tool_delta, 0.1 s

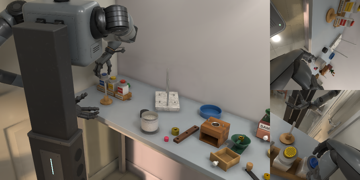R -198 707 1646, -1 100 -1, -79 -1 -61, 54, tips 17 11 124, 27 82 125, 6 82 125, -13 40 66. L -216 675 1212, 93 -35 -12, -37 -90 -24, 96, tips 17 13 122, 29 -106 123, 6 -107 125, -18 -107 121. Base. Camera 818, 0 45 90, 100 0 0

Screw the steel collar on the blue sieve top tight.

R500499500500500500500t500500500i500501500m500501500r500500500 L500500501500500500500 B500500500
